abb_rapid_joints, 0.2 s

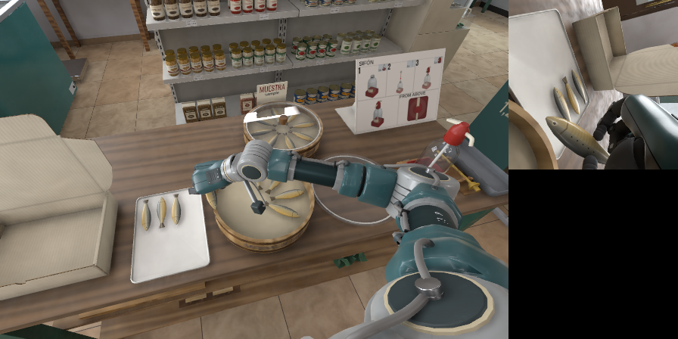R joints 39 54 -57 107 61 -38 -49, 556 -122 933, 57 -6 -82, 12 99 1, 10, tips 17 29 106, 18 64 108, 6 45 63, -10 43 56, -22 41 51. Torso joints 779. Base. Camera 122 -41 1497, 58 -30 -76, -47 -88 0
MoveAbsJ [39.3,53.5,-56.7,107.4,60.6,-38.5,-49.2], vmax, fine, tool0;
g_MoveTo 10.4;
Set_thumb [17.5,29.2,106.5];
Set_index [17.6,64.1,107.8];
Set_middle [6.4,45.2,62.9];
Set_ring [-10.4,43.1,55.9];
Set_little [-22.1,41.5,50.9];
Set_torso [779.2];
Set_base [0.0,0.0,0.0];

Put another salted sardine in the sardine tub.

MoveAbsJ [33.0,63.1,-54.7,114.8,58.7,-34.3,-45.1], vmax, fine, tool0;
g_MoveTo 0.0;
Set_thumb [17.4,34.2,104.3];
Set_index [18.5,58.2,104.9];
Set_middle [6.4,45.2,62.8];
Set_ring [-10.6,43.3,55.5];
Set_little [-21.6,41.5,51.6];
Set_base [-0.2,0.0,0.0];
